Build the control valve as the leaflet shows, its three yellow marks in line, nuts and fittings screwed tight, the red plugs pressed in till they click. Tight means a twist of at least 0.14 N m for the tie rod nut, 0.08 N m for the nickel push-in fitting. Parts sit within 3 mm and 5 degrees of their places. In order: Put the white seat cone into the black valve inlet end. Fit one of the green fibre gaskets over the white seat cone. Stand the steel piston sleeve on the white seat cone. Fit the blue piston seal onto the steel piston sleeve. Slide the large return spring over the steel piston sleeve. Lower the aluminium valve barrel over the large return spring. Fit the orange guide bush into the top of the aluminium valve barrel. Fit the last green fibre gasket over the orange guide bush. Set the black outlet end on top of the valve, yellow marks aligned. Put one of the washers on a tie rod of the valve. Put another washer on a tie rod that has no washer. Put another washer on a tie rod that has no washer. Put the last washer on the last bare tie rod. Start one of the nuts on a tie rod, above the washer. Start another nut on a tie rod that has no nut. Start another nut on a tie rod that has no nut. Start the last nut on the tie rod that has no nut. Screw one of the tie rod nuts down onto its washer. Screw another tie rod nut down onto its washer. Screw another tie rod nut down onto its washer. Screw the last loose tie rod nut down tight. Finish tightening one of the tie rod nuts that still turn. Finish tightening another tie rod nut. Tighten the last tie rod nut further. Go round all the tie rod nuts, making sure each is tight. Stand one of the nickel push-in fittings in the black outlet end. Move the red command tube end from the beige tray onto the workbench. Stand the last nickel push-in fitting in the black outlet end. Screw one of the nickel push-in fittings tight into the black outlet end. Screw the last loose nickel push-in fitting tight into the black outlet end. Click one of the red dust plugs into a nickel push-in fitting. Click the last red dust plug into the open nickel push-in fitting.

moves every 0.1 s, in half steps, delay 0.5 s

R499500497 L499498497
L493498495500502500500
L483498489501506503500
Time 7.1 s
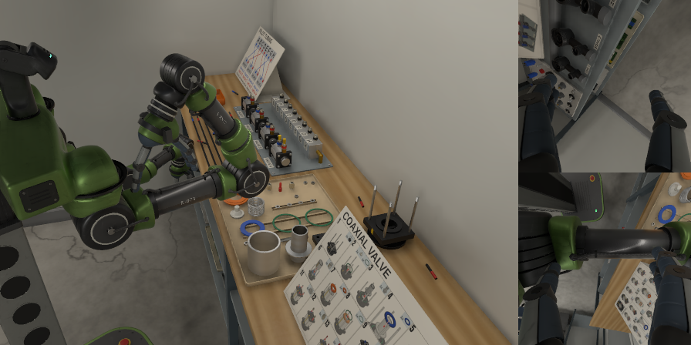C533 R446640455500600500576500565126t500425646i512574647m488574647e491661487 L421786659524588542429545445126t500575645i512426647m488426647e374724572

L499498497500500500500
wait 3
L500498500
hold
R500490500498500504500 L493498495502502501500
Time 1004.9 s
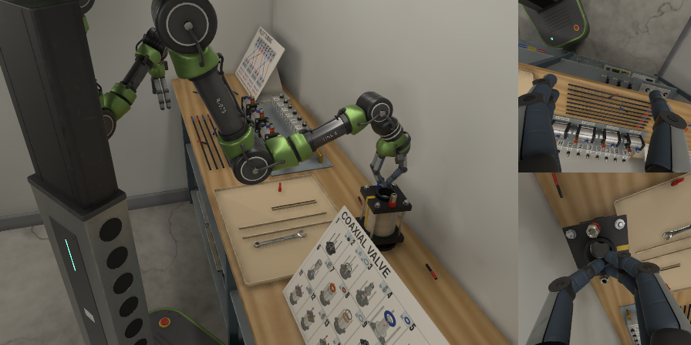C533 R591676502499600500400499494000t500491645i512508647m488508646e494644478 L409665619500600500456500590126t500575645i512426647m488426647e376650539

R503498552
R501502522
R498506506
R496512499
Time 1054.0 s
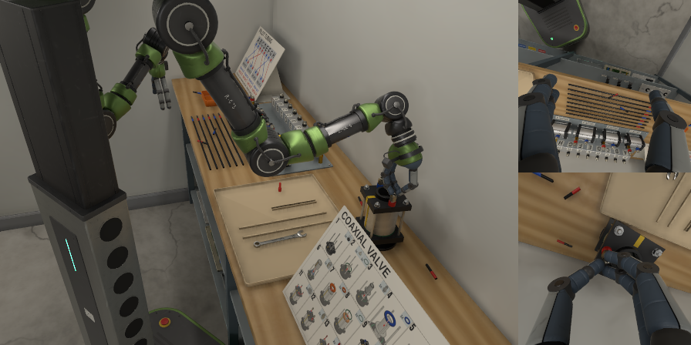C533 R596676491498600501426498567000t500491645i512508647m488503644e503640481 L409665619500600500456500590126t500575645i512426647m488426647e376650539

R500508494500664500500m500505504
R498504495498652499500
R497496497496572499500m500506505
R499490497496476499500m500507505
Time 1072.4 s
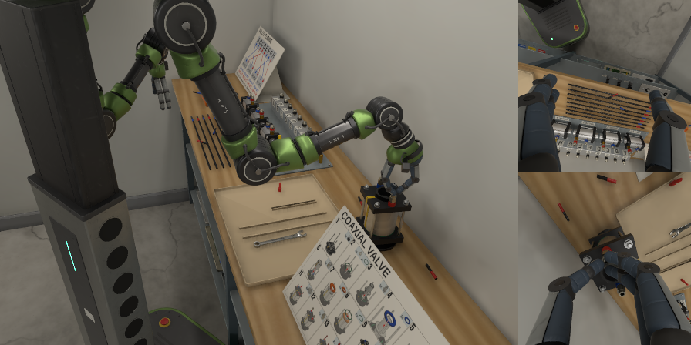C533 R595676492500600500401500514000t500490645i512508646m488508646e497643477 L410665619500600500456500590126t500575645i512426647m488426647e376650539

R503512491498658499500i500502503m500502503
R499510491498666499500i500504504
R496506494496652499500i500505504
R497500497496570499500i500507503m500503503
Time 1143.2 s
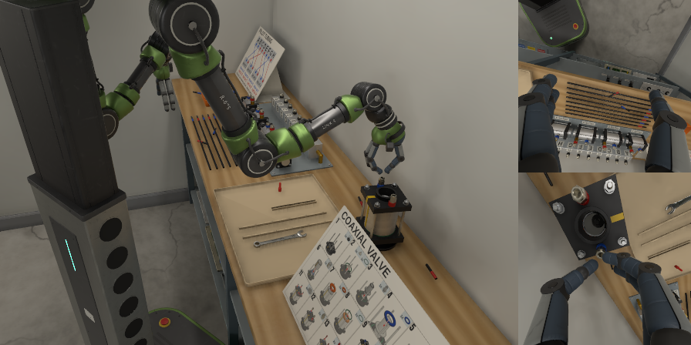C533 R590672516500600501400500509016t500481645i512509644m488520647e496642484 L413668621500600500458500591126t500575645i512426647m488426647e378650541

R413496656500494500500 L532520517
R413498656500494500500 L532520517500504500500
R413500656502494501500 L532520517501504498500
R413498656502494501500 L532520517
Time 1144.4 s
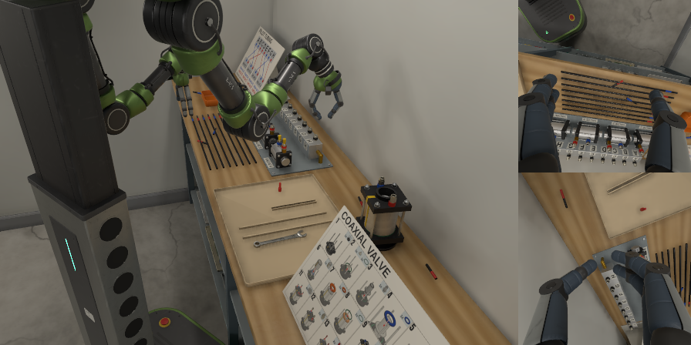C533 R554662583500600500400500500021t500480645i512518646m488519647e491633514 L429678630500600500463500593126t500575645i512426647m488426647e384649549

R469498548502498501500 L508504503
R484498522
hold
L501498496
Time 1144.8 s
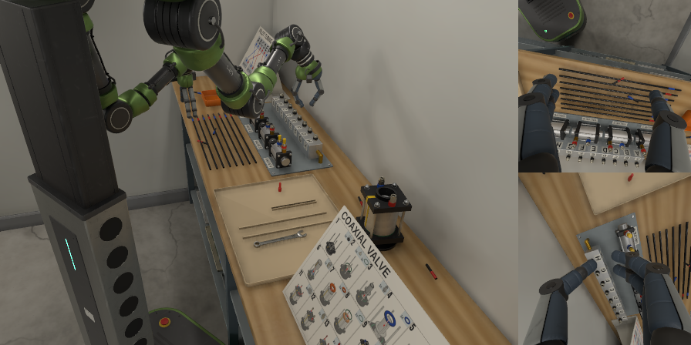C533 R541662607500600499400500497021t500480645i512518646m488519647e488624529 L432679632500600500464500593126t500575645i512426647m488426647e386649551

hold
hold
hold
hold
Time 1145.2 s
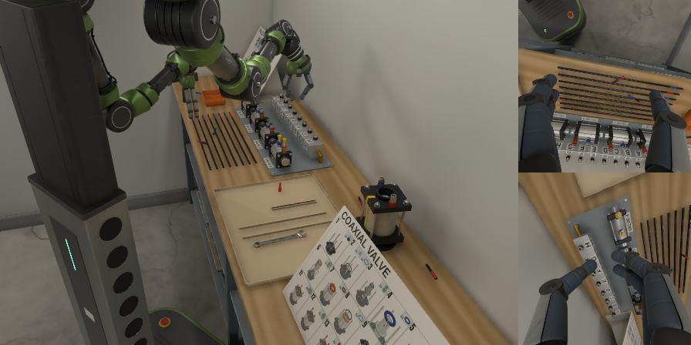C533 R535662618500600500400500496021t500480645i512518646m488519647e487617537 L433681633500600500464500593126t500575645i512426647m488426647e387649552

R501498496
R502498494
hold
hold
hold
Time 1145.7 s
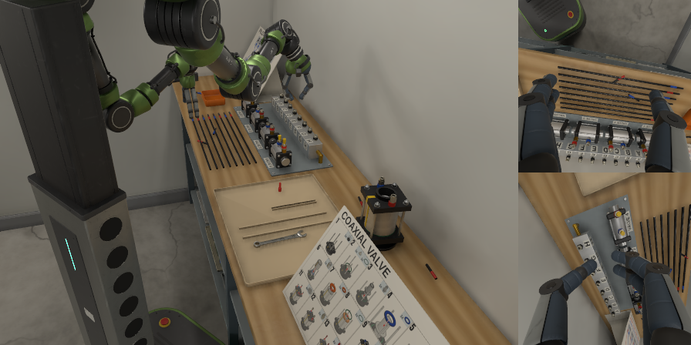C533 R534662619500600500400500496021t500480645i512518646m488519647e487617537 L433681633500600500464500593126t500575645i512426647m488426647e387649552

hold
B500499497
B499496488
R501498496 B497491474
B496486460
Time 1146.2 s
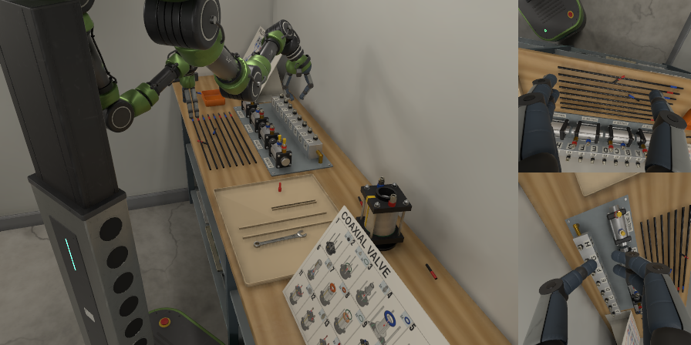C533 R535662618500600500400500496021t500480645i512518646m488519647e487617537 L433681633500600500464500593126t500575645i512426647m488426647e387649552

B494482448
B493479438
B492477430
L498498498 B492476424
B491475422
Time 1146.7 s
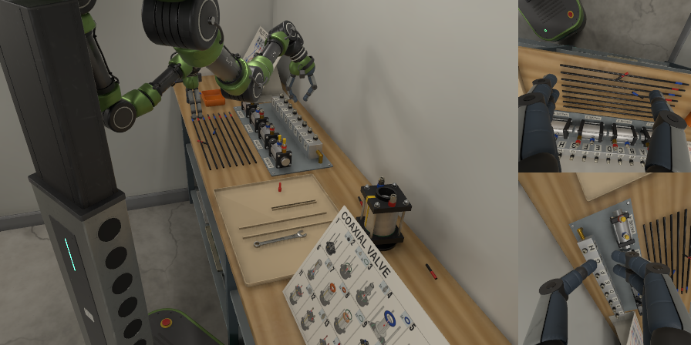C533 R540662613500600500400500499021t500480645i512518646m488519647e490617532 L439681631500600499468501595126t500575645i512426647m488426647e390649551

B491474422
B491475425
B492477431
B493480439
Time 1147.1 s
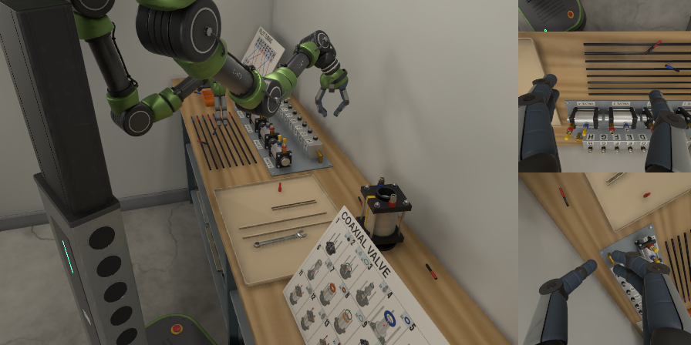C533 R565662580500600500401500516021t500480645i512518646m488519647e500617510 L468680615500600500484500599126t500575645i512426647m488426647e406649545

B495483450
B496488462
B498492476
B499497489
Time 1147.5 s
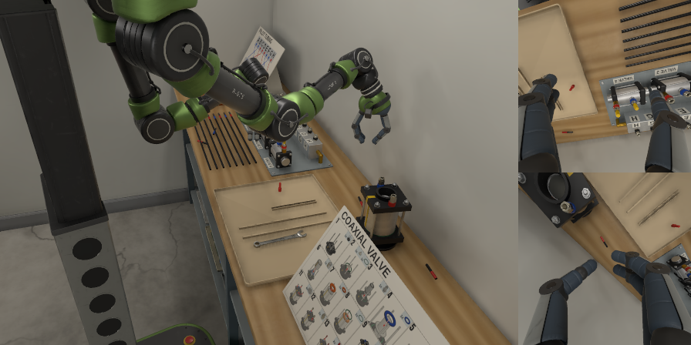C533 R584662539500600500407500535021t500480645i512518646m488519647e508617479 L497681592500600500504500600126t500575645i512426647m488426647e424649535

hold
hold
hold
hold
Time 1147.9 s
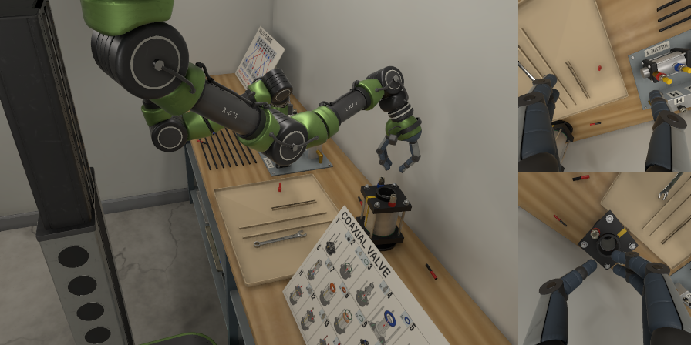C533 R595662498500600501414499551021t500480645i512518646m488519647e510617457 L518680566500600500522500598126t500575645i512426647m488426647e435649525

hold
E502500
E519501
E548503
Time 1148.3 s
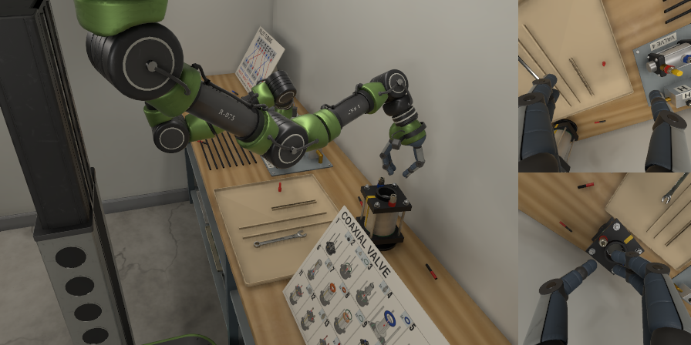C533 R595662494500600500415500553021t500480645i512518646m488519647e510617454 L520681564500600500523500597126t500575645i512426647m488426647e436649524

E582505
E606507
E611507
E596506
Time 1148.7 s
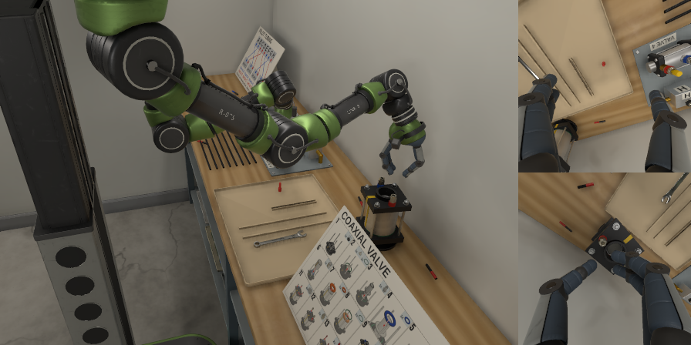C533 R595662494500600500415500553021t500480645i512518646m488519647e509617454 L520681564500600500523500597126t500575645i512426647m488426647e436649524

E564504
hold
hold
hold
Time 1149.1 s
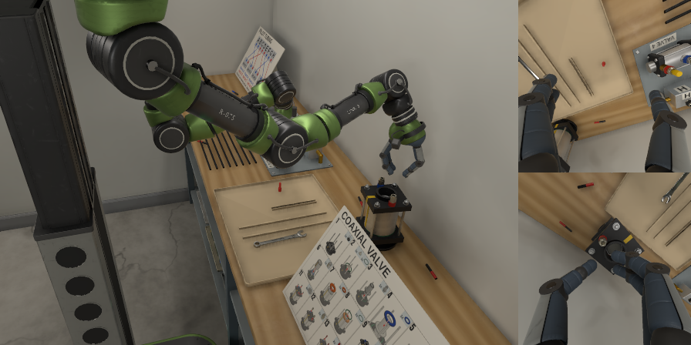C533 R595662494500600500415500553021t500480645i512518646m488519647e510617454 L520681564500600500523500597126t500575645i512426647m488426647e436649524

hold
hold
hold
hold
